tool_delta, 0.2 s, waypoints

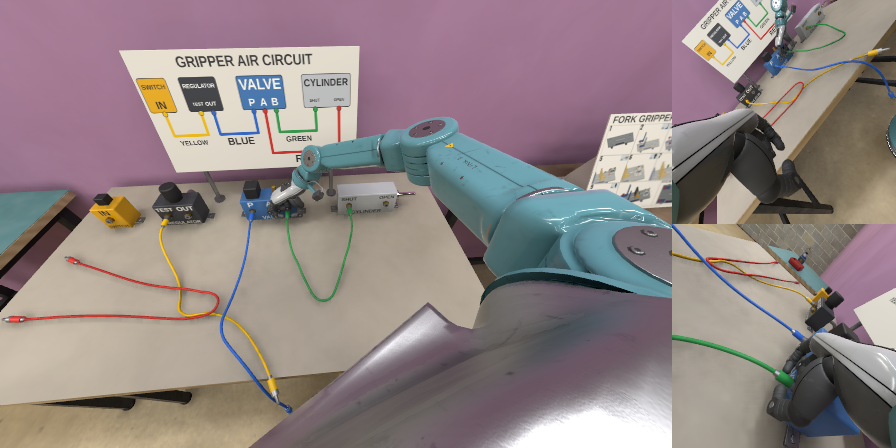R -150 517 478, 0 100 -4, -100 0 -1, 10, tips 17 29 106, 19 64 107, 6 44 63. L -463 430 -61, 0 100 0, -14 0 -99, 9, tips 18 -30 106, 18 -65 107, 7 -43 74. Base. Head -35 49. Camera 1409, 0 75 66, 100 0 0

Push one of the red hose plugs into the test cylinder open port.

R502500496500500500499t500500500i499501501m500498507 L500500500500500500501t500500500m500500500
